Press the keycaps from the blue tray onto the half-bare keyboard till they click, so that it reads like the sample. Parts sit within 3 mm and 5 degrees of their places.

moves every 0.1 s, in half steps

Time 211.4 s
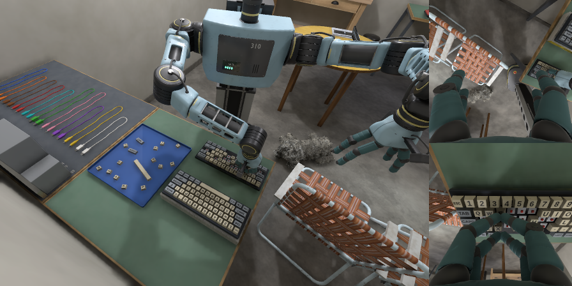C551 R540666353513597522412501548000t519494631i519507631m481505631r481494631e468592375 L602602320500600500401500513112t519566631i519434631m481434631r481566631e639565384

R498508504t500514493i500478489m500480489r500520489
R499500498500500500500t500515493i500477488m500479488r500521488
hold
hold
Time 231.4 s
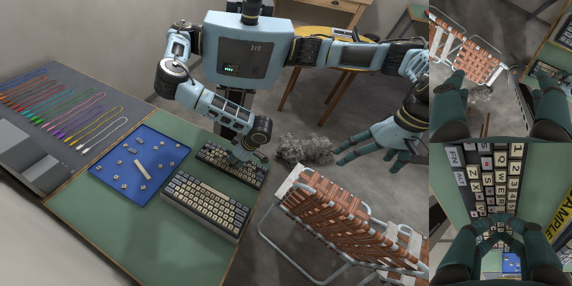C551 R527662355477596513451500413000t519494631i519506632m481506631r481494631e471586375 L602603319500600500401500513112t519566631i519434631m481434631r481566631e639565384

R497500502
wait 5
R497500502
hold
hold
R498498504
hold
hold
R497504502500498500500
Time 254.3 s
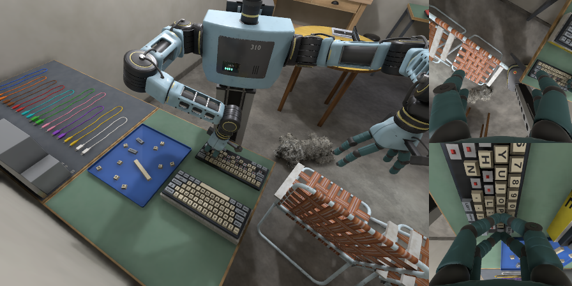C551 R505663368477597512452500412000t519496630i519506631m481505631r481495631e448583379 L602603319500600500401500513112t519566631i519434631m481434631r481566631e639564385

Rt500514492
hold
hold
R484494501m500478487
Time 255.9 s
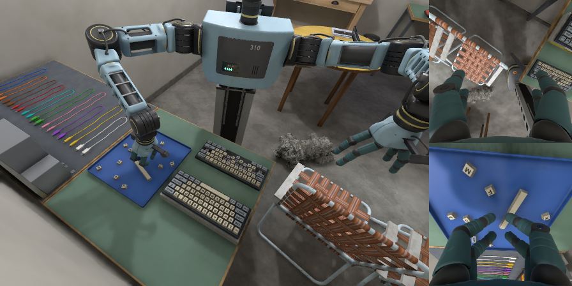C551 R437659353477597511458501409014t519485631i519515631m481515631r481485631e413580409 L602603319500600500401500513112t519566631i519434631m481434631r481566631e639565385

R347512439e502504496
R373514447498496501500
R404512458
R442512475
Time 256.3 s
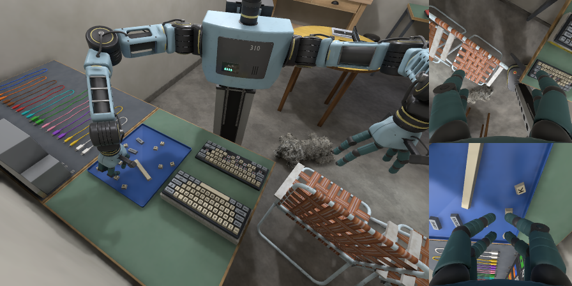C551 R414662344478597511460501408014t519485631i519515631m481514631r481485631e414581408 L602603319500600500401500513112t519566631i519434631m481434631r481566631e639565385

R470508486
R488510496
R492512502499498503500
R495512503
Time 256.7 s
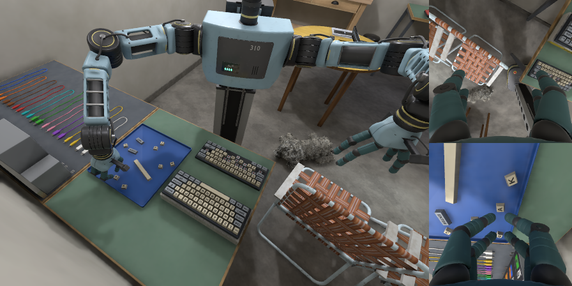C551 R410664342477597511460501408013t519485631i519515631m481514631r481485631e414582407 L602603319500600500401500513112t519566631i519434631m481434631r481566631e639565385

R495510503
hold
hold
hold
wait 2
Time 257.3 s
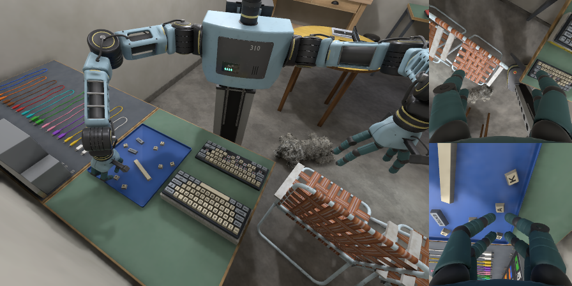C551 R409666342476597510461500408013t519485631i519515631m481514631r481485631e414583407 L602603319500600500401500513112t519566631i519434631m481434631r481566631e639565385

hold
R504498502
hold
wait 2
R499510503500496500500
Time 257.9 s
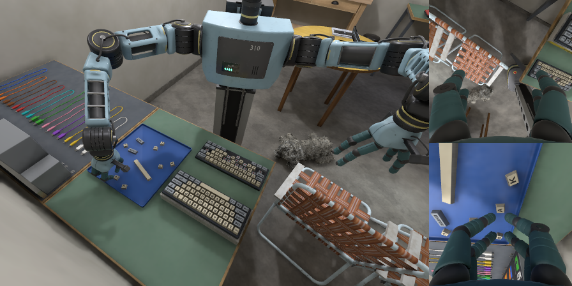C551 R409665342476597510461500408013t519485631i519515631m481514631r481485631e414583407 L602603319500600500401500513112t519566631i519434631m481434631r481566631e639565385

R498518504500494500500
R498520504500494500500
R499514503t500505500i500495500m500495500r500506500
R501508502
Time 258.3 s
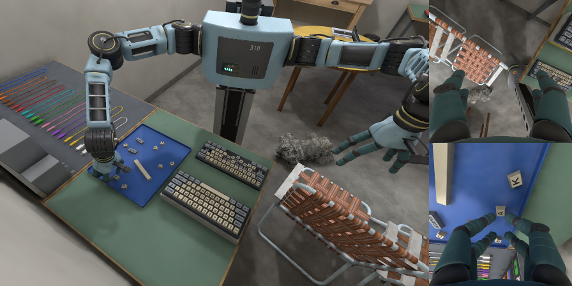C551 R409669342476596510464500407012t519486631i519514631m481514631r481486631e415584407 L602603319500600500401500513112t519566631i519434631m481434631r481566631e639565385

R501504502t500505500i500495500m500495500
Rt500505500i500495500m500495500r500506500
Rt500505500i500495500m500495500r500506500
Rt500505500i500495500m500495500
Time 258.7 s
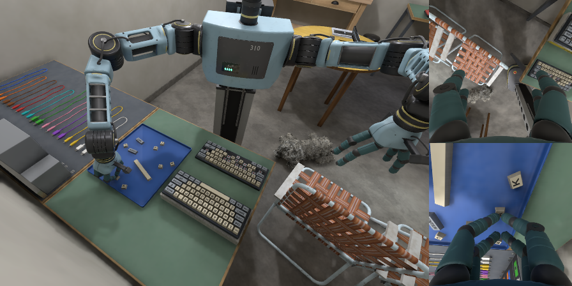C551 R409669342476597510464500407000t519492631i519508631m481508631r481493632e415584406 L602603319500600500401500513112t519566631i519434631m481434631r481566631e639565385

Rt500503499i500494498m500494498r500506498
Rt500509496i500486493m500485493r500515492
Rt500514492i500478487m500478487r500523486
R499498503t500515491i500477485m500477485r500523485
R502492503500502500500i500477486m500477486
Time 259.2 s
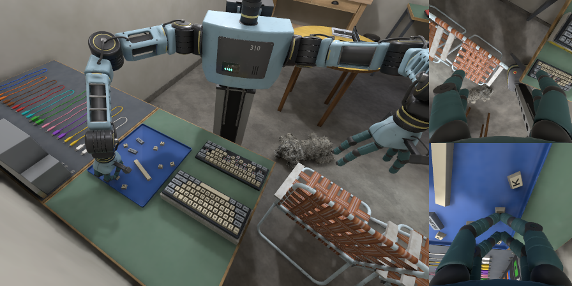C551 R409669342476597510464500407000t519493631i519507631m481506631r481495631e415584406 L602603319500600500401500513112t519566631i519434631m481434631r481566631e639565385

R514480510500512500500t500513494i500480489m500481489r500519489
R533470520500526500500t500508496i500486493m500488493r500512493
R568470538500548500500t500506497i500489494m500490495r500510495
R599474554500570500500t500507497i500488494m500488494r500512494
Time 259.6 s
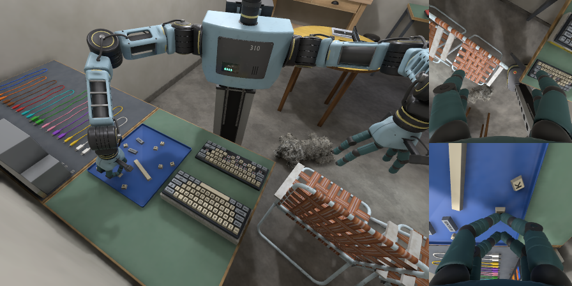C551 R415665345477597513451500413000t519493631i519507631m481506631r481495631e414582408 L602603319500600500401500513112t519566631i519434631m481434631r481566631e639565385

R630480563500590500500t500509496i500485493m500486493r500514493
R649482563500602500500t500511495i500483491m500484491r500516491e507492489
R662484560502608499500t500512494i500481490m500481490r500519490e512494481
R668484556502610499500t500514493i500479488m500479488r500521488e518492472
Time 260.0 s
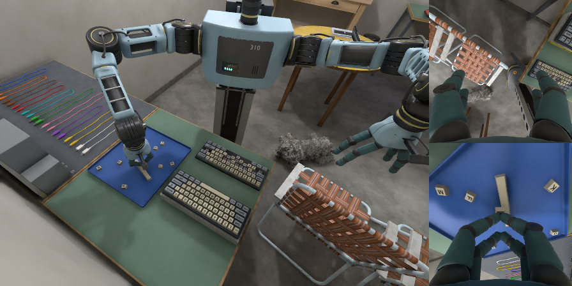C551 R436662354486597521415499447000t519493631i519507631m481506631r481495631e414581408 L602603319500600500401500513112t519566631i519434631m481434631r481566631e639564385

R672488547501612497500t500515492i500477486m500477487r500523486
R674488538501612497500
R677488527501612497500
R676490518502612496500m500478487e541496449
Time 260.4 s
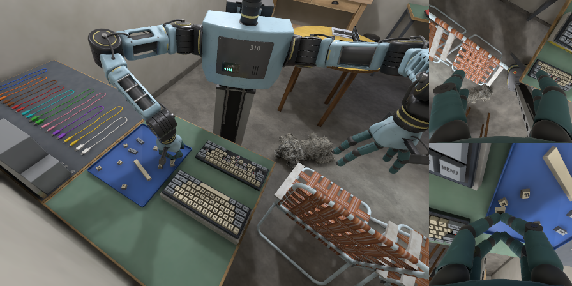C551 R470660363504597524402499520000t519493630i519507631m481505631r481495631e418580401 L602603319500600500401500513112t519566631i519434631m481434631r481566631e639565384

R677492509501612497500
R675492498501612497500
R676492488501612497500
R675494479500612496500
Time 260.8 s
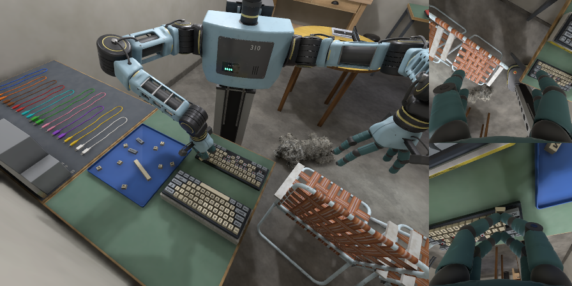C551 R502659362518597516437499577000t519493630i519507631m481506631r481495631e429579390 L602603319500600500401500513112t519566631i519434631m481434631r481566631e639565385

R670496471498612497500
R667498463498612497500e619490438
R662498454498612497500e640488444
R655502451498608497500e645488457
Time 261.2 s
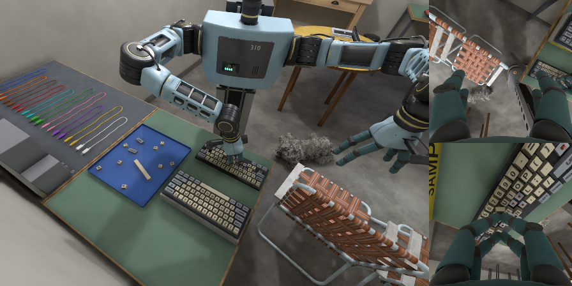C551 R531658355524597501500499600000t519493630i519507631m481506631r481495631e450578379 L602603319500600500401500513112t519566631i519434631m481434631r481566631e639564385

R630504455498592497500e629500472
R597504464498572497500e599506486
R559504478498546497500e562506494
R528506488496524498500
